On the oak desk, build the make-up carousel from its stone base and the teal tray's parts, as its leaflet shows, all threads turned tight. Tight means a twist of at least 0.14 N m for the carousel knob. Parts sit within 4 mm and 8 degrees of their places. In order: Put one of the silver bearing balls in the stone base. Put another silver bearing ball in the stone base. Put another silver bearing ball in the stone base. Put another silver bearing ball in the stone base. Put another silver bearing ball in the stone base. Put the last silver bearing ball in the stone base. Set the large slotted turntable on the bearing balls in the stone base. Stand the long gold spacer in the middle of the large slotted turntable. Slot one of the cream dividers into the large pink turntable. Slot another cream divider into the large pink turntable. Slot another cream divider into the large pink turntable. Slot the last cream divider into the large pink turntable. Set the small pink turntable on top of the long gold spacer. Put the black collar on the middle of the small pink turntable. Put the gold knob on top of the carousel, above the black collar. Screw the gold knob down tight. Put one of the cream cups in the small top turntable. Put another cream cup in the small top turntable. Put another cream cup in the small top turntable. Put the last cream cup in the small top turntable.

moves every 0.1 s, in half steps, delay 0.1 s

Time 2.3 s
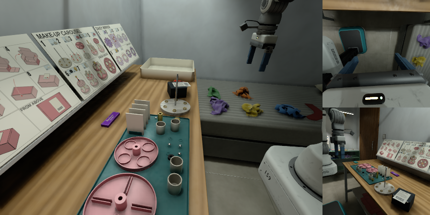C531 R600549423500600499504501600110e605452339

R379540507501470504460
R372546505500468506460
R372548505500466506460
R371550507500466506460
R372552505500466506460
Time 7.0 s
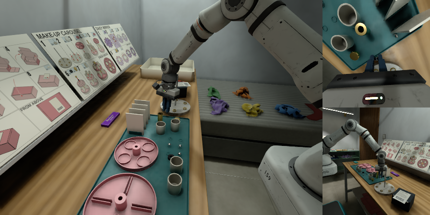C531 R511610430496600495423500564012e556491378

R538512544506510495500
R524514541504506496500
R513514529
R505512517
R501506507
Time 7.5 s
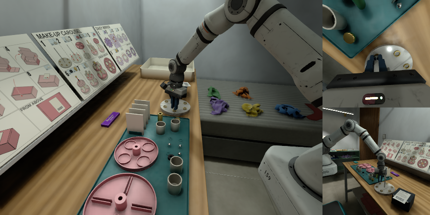C531 R520613441500600500428500570012e560494383

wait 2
R500500500
hold
R499504499
R499508499
R499510499
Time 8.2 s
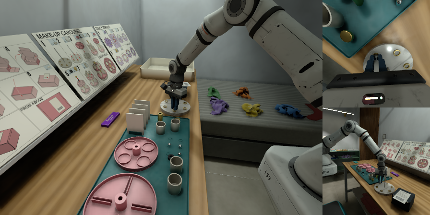C531 R520614442500600500428500569012e560495384

R500506500500500500511
hold
hold
R500500500
R500498500
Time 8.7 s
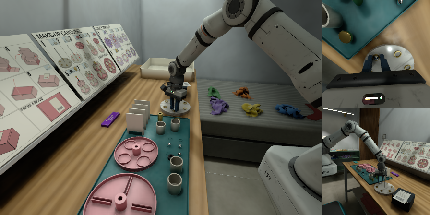C531 R520616442500600500428500569023e559496384

R500486497
R500474494
R497468481500504500500
R495468464500508500500
R490464439500518500500
